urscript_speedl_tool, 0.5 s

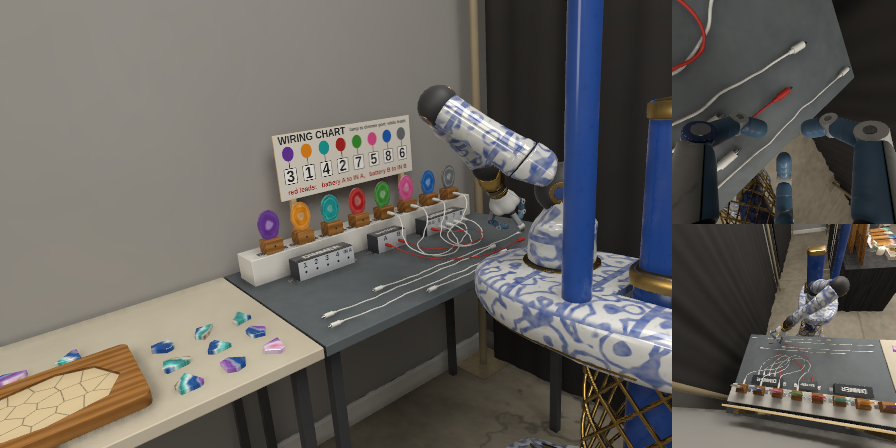R 526 455 1409, 46 83 31, 83 -28 -48, 41, tips 0 -28 133, 24 15 133, -25 14 132. Base. Camera 1347, -3 26 96, 99 11 0

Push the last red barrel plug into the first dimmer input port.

speedl(in_tool([0.031, -0.018, 0.088, 0.00, 0.00, 0.00]), a=5)
rq_move(236)
set_thumb([0.000, 0.022, -0.004])
set_index([-0.025, -0.015, -0.007])
set_middle([0.024, -0.015, -0.006])
set_base([0.000, 0.000, 0.000])
